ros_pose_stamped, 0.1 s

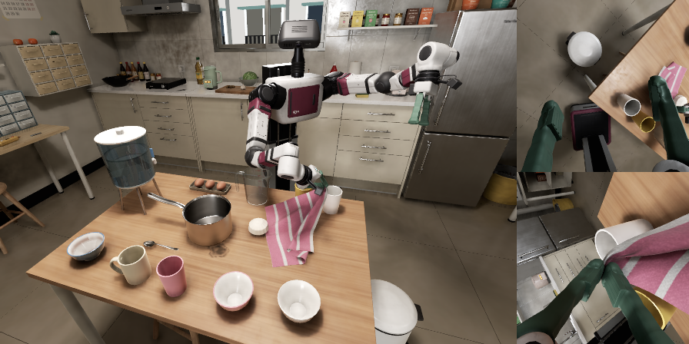R 481 -172 161, -6 80 -59, -41 -56 -72, 1. L 617 95 400, 23 -24 -94, 22 -93 29, 100. Camera 1087 -750 687, -77 39 -50, 47 88 -3
right_pose: {position: {x: 0.4808, y: -0.1721, z: 0.1613}, orientation: {x: -0.875, y: 0.175, z: 0.119, w: 0.435}}
right_gripper: {position: 0.0009}
left_pose: {position: {x: 0.6171, y: 0.0954, z: 0.4002}, orientation: {x: 0.978, y: 0.128, z: 0.100, w: 0.133}}
left_gripper: {position: 0.1000}

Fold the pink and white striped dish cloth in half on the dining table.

right_pose: {position: {x: 0.5003, y: -0.1558, z: 0.1542}, orientation: {x: -0.869, y: 0.167, z: 0.105, w: 0.453}}
right_gripper: {position: 0.0000}
left_pose: {position: {x: 0.6169, y: 0.0953, z: 0.4004}, orientation: {x: 0.978, y: 0.127, z: 0.100, w: 0.134}}
